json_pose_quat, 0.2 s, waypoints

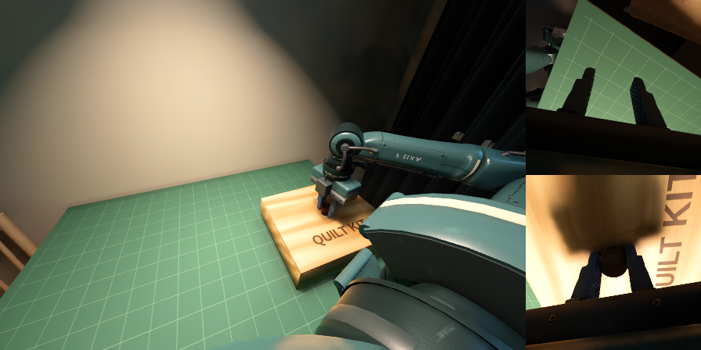R 262 -406 896, 0 -2 -100, -99 15 0, 29. L 372 336 966, -1 0 -100, 100 1 -1, 44. Base. Head -38 35. Camera 97 -52 1256, 65 -50 -57, -61 -79 0
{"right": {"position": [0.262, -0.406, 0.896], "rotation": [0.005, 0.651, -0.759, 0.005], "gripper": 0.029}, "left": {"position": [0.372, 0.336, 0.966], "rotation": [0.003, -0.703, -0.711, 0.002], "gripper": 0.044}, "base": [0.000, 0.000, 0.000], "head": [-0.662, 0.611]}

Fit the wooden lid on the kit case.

{"right": {"position": [0.262, -0.406, 0.893], "rotation": [0.007, 0.652, -0.758, 0.002], "gripper": 0.001}, "left": {"position": [0.373, 0.335, 0.966], "rotation": [0.004, -0.703, -0.711, 0.002]}, "head": [-0.661, 0.611]}
